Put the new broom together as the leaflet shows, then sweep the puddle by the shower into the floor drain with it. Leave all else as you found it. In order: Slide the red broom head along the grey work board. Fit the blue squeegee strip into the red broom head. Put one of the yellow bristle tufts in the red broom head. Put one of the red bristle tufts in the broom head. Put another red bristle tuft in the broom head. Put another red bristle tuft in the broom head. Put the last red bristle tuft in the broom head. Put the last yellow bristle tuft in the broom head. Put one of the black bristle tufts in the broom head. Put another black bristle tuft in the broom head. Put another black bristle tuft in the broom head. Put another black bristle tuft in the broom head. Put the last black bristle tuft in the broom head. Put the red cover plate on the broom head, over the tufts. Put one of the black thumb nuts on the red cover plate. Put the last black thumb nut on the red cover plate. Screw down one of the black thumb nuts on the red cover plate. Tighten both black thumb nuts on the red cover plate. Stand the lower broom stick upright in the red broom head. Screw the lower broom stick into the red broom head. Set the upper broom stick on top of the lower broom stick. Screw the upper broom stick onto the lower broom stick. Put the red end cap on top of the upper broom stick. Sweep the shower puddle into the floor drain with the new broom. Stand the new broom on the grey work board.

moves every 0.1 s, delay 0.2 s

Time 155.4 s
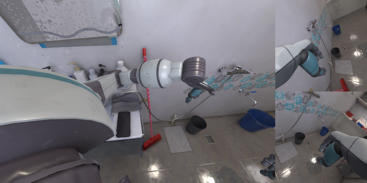C545 R642633260501600501582498557025t522536653i530580654m506581654e570651172 L583607341501600501418501443043t521474653i530411655m506410654e463597371 E555545

R500478500e498474498 L500478500e497478494
R501478500e498473498 L501477500e497478494
R500477500e497473498 L500477500e497478493
R500475500e498472498 L500475500501500499500e497477493
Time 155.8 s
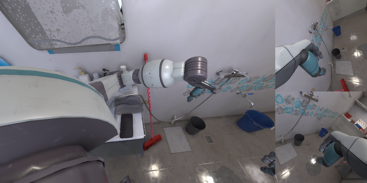C545 R646634263502600502582497557025t522536653i530580654m506581654e573652173 L586608343501600501418501442043t521474653i530411655m506410654e466599371 E555545

R500477500e496472497 L500478500e495477492
R499479500e495472497 L500479499500500500500e495477491
R499479500e495471497 L499479500e496478490
R499480499e495472496 L499480500e495479489
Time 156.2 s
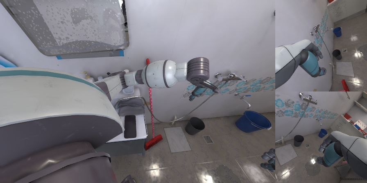C545 R651636267502600502582497557025t522536653i530580654m506581654e577652176 L592610347502600502418502442043t521474653i530411655m506410654e470601372 E555545

R499485499e493474495 L499485499e494481488
R499490499499500501500e491475495 L500490499e494483486
R499496499e493482496 L500496500500500501500e495491487
R499502499499500501500e495492496 L500502500499500501500e498500491
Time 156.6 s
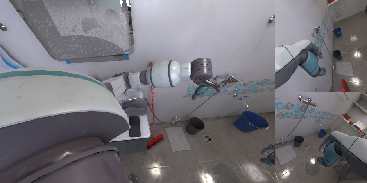C545 R660640273502600501582498557025t522536653i530580654m506581654e583650181 L601614353501600501418502443043t521474653i530411655m506410654e477603373 E555545

R498507499 L499507499e501506495
L500501500500500500500
hold
hold
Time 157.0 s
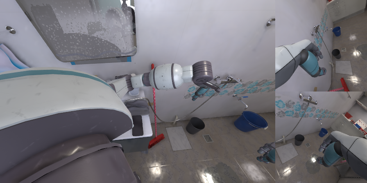C545 R662644274500600500582500557025t522536653i530580654m506581654e583651181 L603618354500600500418500442043t521474653i530411655m506410654e478606372 E555545

hold
Le502503498
R501498500 Le505514491
L501499500e509526482
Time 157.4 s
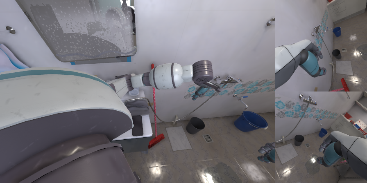C545 R662643274501600500582499557025t522536653i530580654m506581654e584651181 L603618355500600500418500442043t521474653i530411655m506410654e478605372 E555545

Le512533477
L501498499e514533474
Le515532472
Le516530471
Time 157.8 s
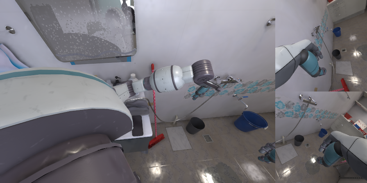C545 R662643274501600500582499557025t522536653i530580654m506581654e584650181 L603618355500600500418500443043t521474653i530411655m506410654e482618363 E555545

Le517529469
Le518529468
Le520527467
Le521525466
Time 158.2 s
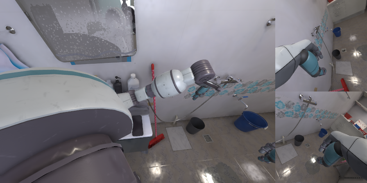C545 R662643274501600500582499557025t522536653i530580654m506581654e584650181 L603617355500600500418500442043t521474653i530411655m506410654e489630351 E555545

L501498499e522522465
Le523519464
Le523518463
Le523517462
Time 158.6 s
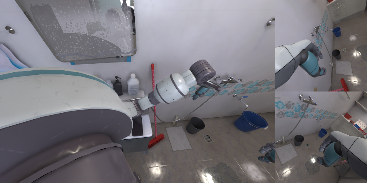C545 R662643274501600501582499557025t522536653i530580654m506581654e584650181 L603617355500600500418500442043t521474653i530411655m506410654e497639337 E555545

Le524514462
Le525511462
Le523508466
hold
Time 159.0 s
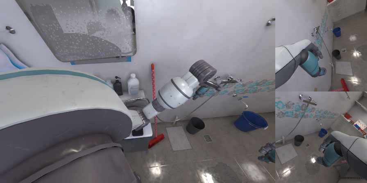C545 R662643274501600500582499557025t522536653i530580654m506581654e584650181 L603617355500600500418500442043t521474653i530411655m506410654e504644325 E555545

hold
hold
hold
hold
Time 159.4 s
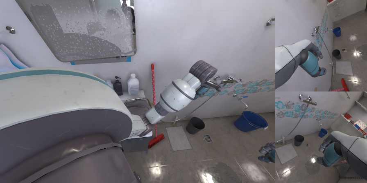C545 R662643274501600501582499557025t522536653i530580654m506581654e584650181 L603617355500600500418500442043t521474653i530411655m506410654e509647316 E555545

hold
R496487502
R492473505
R488458509
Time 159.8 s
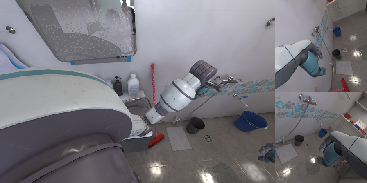C545 R662643274501600500582499557025t522536653i530580654m506581654e584650181 L603617355500600500418500442043t521474653i530411655m506410654e509647316 E555545

R486454510499500501500
R487457509
R491466507
R495482504
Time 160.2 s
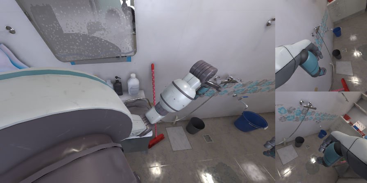C545 R656624277501600500582499557025t522536653i530580654m506581654e591646190 L603617355500600500418500442043t521474653i530411655m506410654e509647316 E555545

hold
R500499500
hold
hold
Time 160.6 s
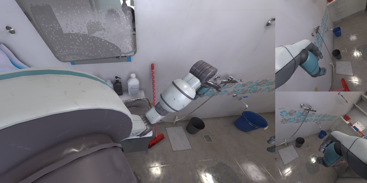C545 R655620279500600500582500557025t522536653i530580654m506581654e593644193 L603617355500600500418500442043t521474653i530411655m506410654e509647316 E555545

hold
E498500
E484499
E456498
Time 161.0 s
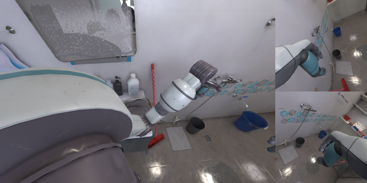C545 R655620279500600500582500557025t522536653i530580654m506581654e593644193 L603617355500600500418500442043t521474653i530411655m506410654e509647316 E555545

E421496
E388495
E363494
E350493
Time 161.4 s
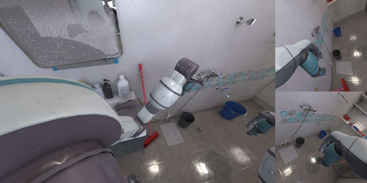C544 R643620306500600500570500571025t522536653i530580654m506581654e598644210 L578617371500600500430500428043t521474653i530411655m506410654e493647316 E544544

E351493
E365493
E392495
E429497
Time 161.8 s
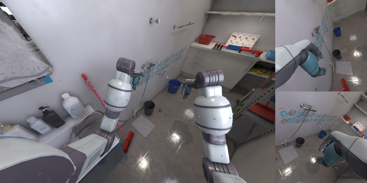C543 R575621373500600500518500598025t522536653i530580654m506581654e592645268 L485618390500600500483500402043t521474653i530411655m506410654e445647297 E510543

hold
hold
hold
hold
